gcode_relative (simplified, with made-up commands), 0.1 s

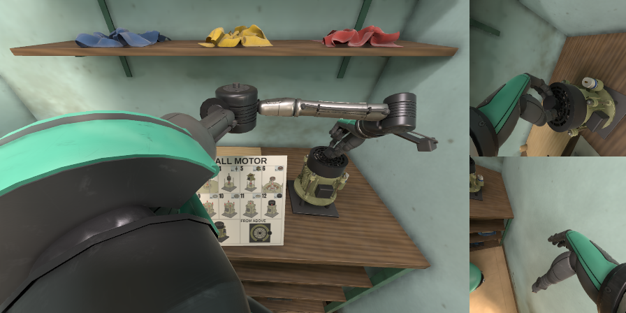R 259 -376 481, 0 0 -100, 99 14 0, 96, tips 15 -12 123, 21 106 124, 4 106 125, -13 107 122, -28 104 102. L 558 262 250, -18 33 -93, -86 -51 -1, 30, tips 15 -24 124, 24 -68 125, 6 -69 124, -10 -41 57, -22 -41 52. Base. Head 57 39. Camera 50 72 585, 42 65 -63, 84 -55 -1

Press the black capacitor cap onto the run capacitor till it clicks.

T2 G91 G1 X0.3 Y-0.1 Z2.2 A0.0 B0.0 C0.0 S15.0
T2 M100 (thumb) 0.8 -1.1 0.0
T2 M100 (middle) 0.0 1.0 -0.1
